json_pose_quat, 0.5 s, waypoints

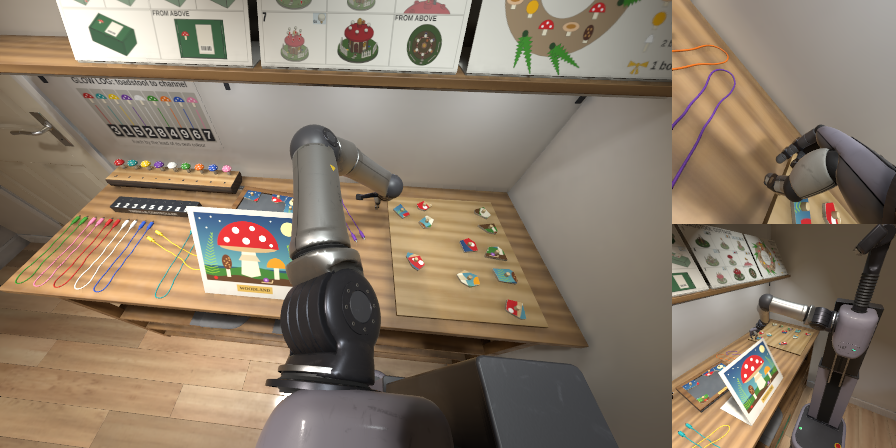R -44 -657 70, 1 1 -100, -2 -100 -1, 8, tips 12 25 104, 12 55 106, 6 36 62, -8 34 55. Base. Head -85 52. Camera 56 -78 683, 5 -61 -79, -100 -9 0
{"arm": {"position": [-0.044, -0.657, 0.070], "rotation": [0.003, -1.000, 0.011, -0.003], "gripper": 0.008, "thumb": [0.012, 0.025, 0.104], "index": [0.012, 0.055, 0.106], "middle": [0.006, 0.036, 0.062], "ring": [-0.008, 0.034, 0.055]}, "base": [0.000, 0.000, 0.000], "head": [-1.484, 0.909]}

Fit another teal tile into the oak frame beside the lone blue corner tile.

{"arm": {"position": [-0.148, -0.675, 0.055], "rotation": [0.001, -0.967, 0.253, 0.001], "gripper": 0.009, "thumb": [0.013, 0.024, 0.104], "index": [0.012, 0.054, 0.106], "middle": [0.006, 0.036, 0.063], "ring": [-0.008, 0.033, 0.055]}}
